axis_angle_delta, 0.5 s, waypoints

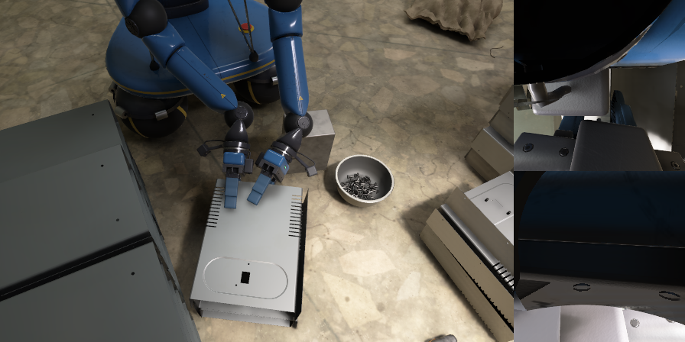R 576 -109 147, 76 -42 -50, 44 -24 87, 45. L 593 -50 150, 51 -76 -41, -23 34 -91, 33. Camera 1028 -248 941, -53 24 -81, 41 91 0

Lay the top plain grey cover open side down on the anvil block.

right position: 0.0 0.0 -0.2; rotation: 0.53 0.84 0.05 0.6; gripper: 3.0
left position: -0.1 -0.1 -0.2; rotation: 0.87 0.43 -0.24 0.4; gripper: 0.0
